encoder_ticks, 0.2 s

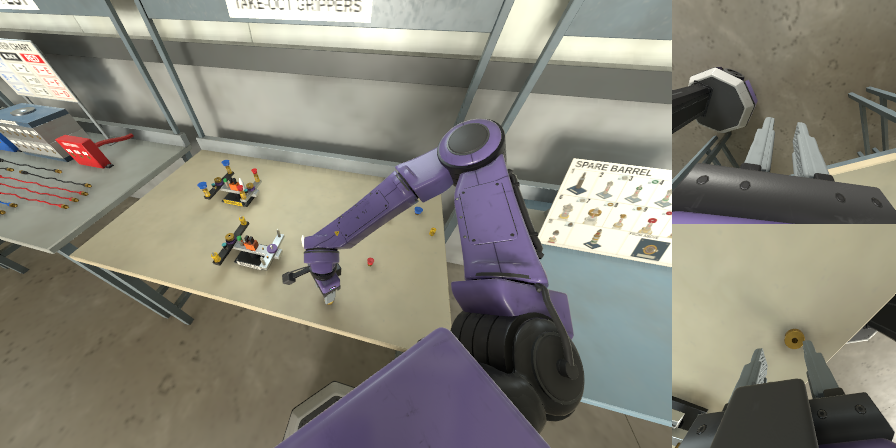R joints 118 37 40 124 75 60 -29, 386 -155 48, 1 0 -100, -100 0 -1, 48. L joints 134 104 62 126 -37 -137 2, 350 429 221, 0 0 -100, 96 27 0, 26. Torso joints 735. Base. Head -30 48. Camera 118 -39 669, 58 -33 -75, -50 -87 0
3388,2466,2503,3462,2906,2732,1719,48,3568,3229,2751,3478,1622,486,2073,26,735,0,0,2048,1708,2598

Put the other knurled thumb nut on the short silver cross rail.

3391,2478,2486,3490,2882,2724,1742,48,3568,3229,2751,3477,1621,487,2072,26,735,0,0,2048,1708,2598
